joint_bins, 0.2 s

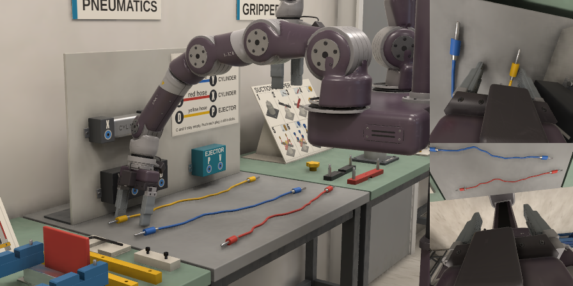R joints -34 1 6 130 0 43 34, 284 -40 346, 0 0 -100, 0 -100 0, 94. L joints -5 83 7 51 -23 41 106, 583 202 15, 3 25 -97, 99 -11 0, 76. Torso joints 857. Base. Camera -421 1400 488, 53 -83 -18, -84 -54 0

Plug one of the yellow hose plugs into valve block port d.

128 128 128 128 128 128 128 255 128 128 128 128 128 129 127 98 128 128 128 128
